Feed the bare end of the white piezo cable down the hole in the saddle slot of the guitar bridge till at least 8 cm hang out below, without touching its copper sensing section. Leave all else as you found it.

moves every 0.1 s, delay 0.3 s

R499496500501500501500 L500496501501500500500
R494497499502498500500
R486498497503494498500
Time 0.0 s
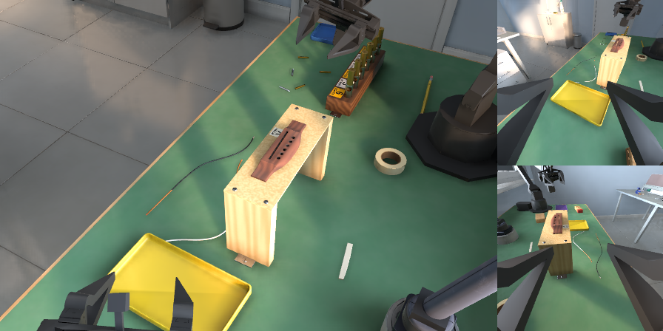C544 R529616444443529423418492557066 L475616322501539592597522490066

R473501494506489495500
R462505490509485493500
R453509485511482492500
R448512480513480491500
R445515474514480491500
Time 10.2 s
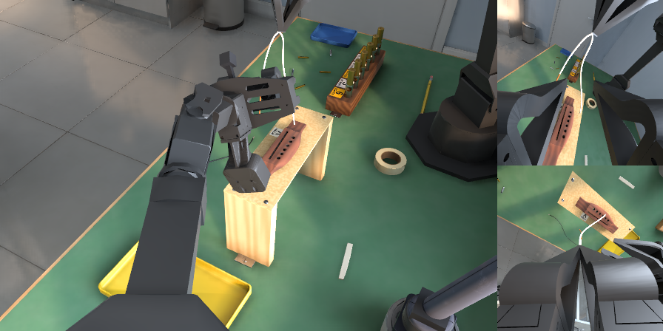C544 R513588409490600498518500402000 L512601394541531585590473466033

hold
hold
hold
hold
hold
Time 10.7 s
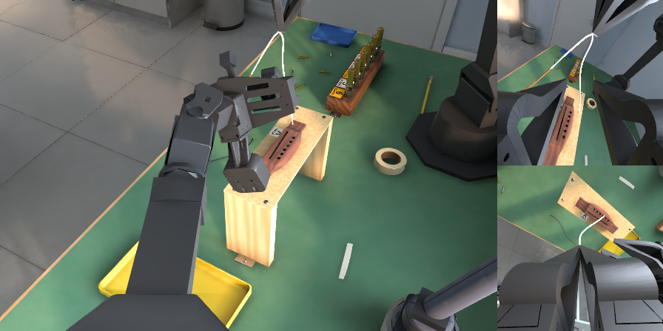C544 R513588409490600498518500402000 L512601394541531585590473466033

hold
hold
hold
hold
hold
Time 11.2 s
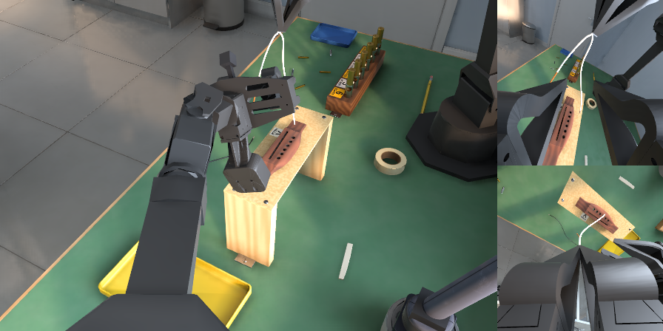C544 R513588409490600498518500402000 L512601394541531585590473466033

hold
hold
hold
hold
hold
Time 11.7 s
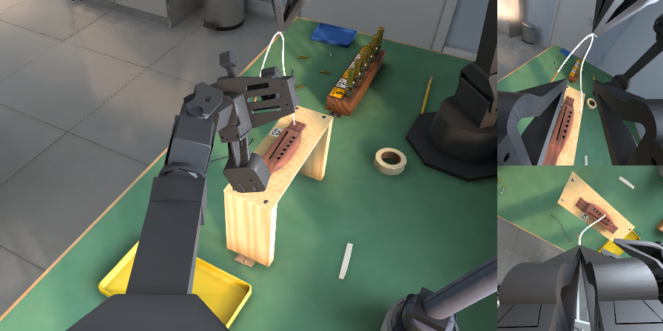C544 R513588409490600498518500402000 L512601394541531585590473466033

hold
hold
hold
hold
L501491501
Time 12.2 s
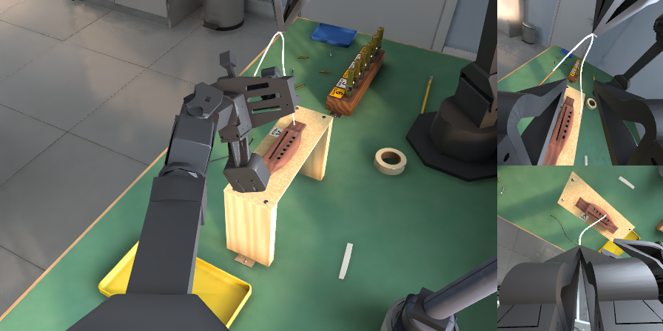C544 R513588409490600498518500402000 L512601394541531585590473466033

hold
hold
hold
hold
hold
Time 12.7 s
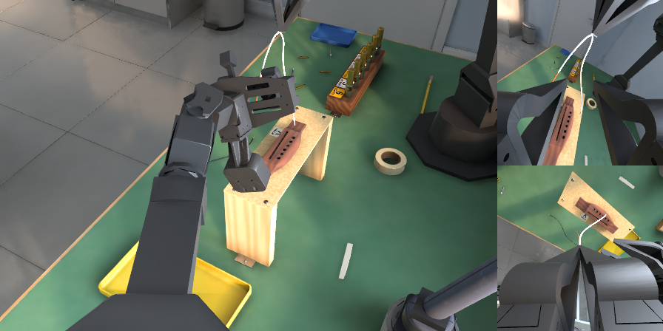C544 R513588409490600498518500402000 L512601394541531585590474466033

hold
hold
hold
hold
hold
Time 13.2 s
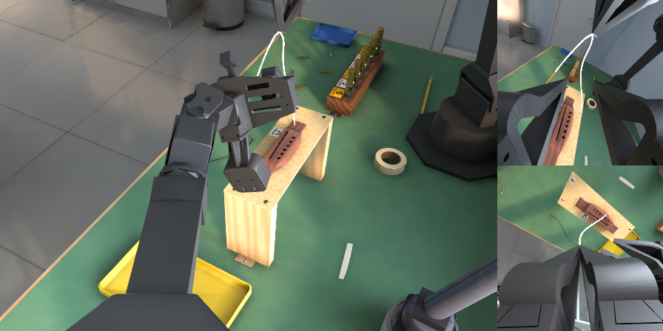C544 R513588409490600498518500402000 L512601394541531585590474466033

R499491494499500503500 L500491501503500502500
R493494487499499502500 L500491501504502506500
R489496478500499501500 L501491501506503509500
R487501472 L501491501507504510500
R488499470500500500500 L501491501507504510500
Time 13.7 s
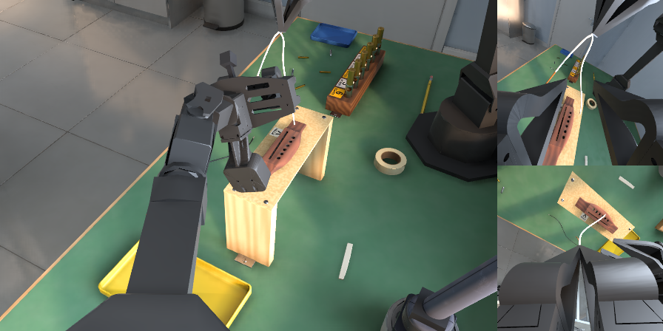C544 R513588409490599498517500402000 L512601394541531586590474466033

R489496471 L502491501507504510500
R491493476 L501491501507504510500
R493492481 L501491501507504510500
hold
hold
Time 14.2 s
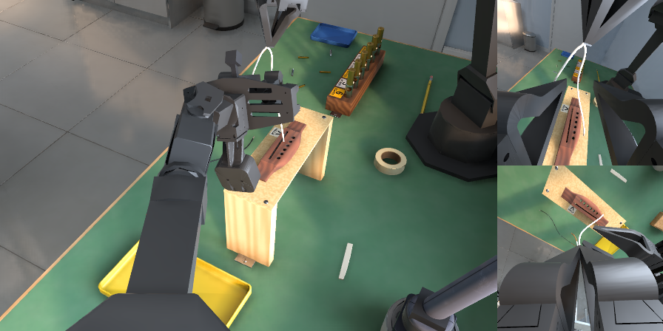C544 R508588399491600498518500402000 L512601395541532586591489460033

L501491501503501501500
R501494499
hold
hold
hold
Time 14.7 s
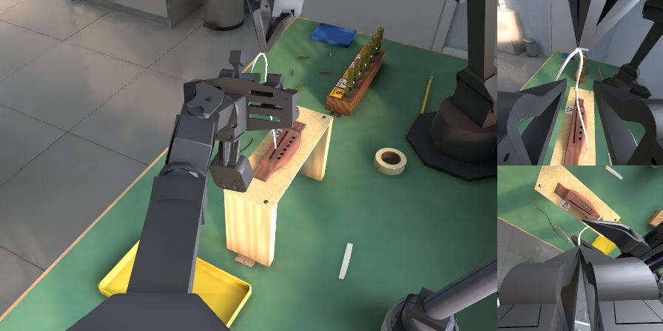C544 R506588395491600498518500402000 L512601395541532586590498457033

hold
hold
hold
hold
hold
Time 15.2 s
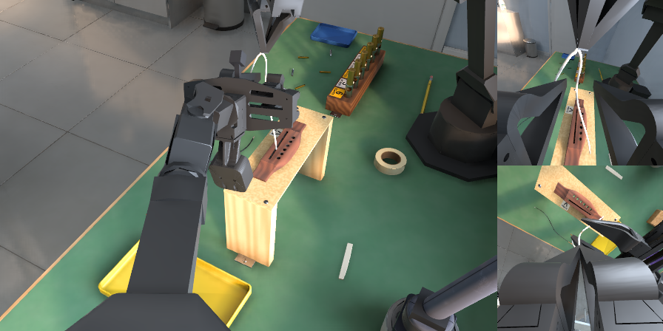C544 R506588395491600498518500402000 L512601395541531586590498457033

hold
hold
hold
hold
hold
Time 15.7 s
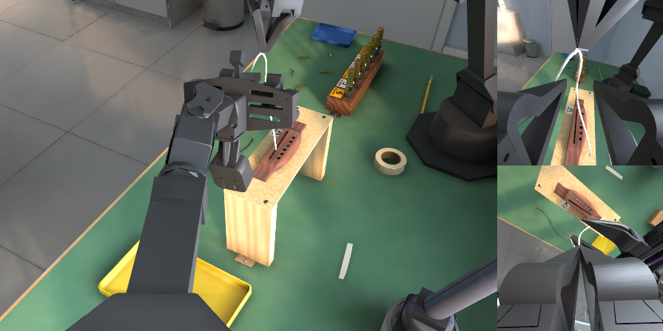C544 R506588395491600498518500402000 L512601395541531586590498457033

hold
hold
hold
hold
hold
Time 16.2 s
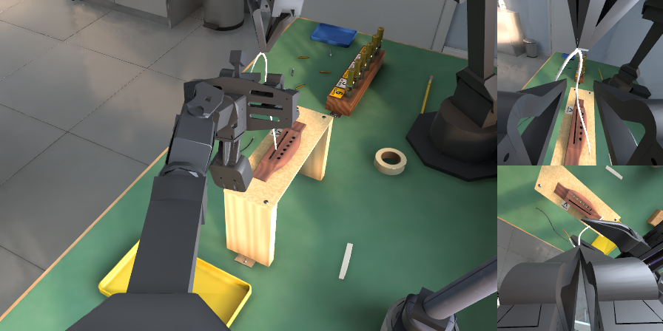C544 R506588395491600498518500402000 L512601395541531586590498457033

hold
hold
hold
hold
hold
